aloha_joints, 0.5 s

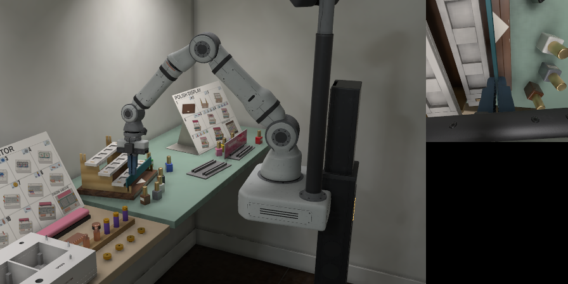R joints -6 39 100 13 43 82, 607 89 88, -2 15 -99, -100 -8 1, 4. Torso joints 522. Camera -242 1734 807, 29 -90 -31, -95 -31 1
[-0.100, 0.678, 1.737, 0.226, 0.745, 1.426, 0.03, 0.522]

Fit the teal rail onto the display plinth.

[-0.100, 0.683, 1.737, 0.226, 0.739, 1.424, 0.00, 0.522]
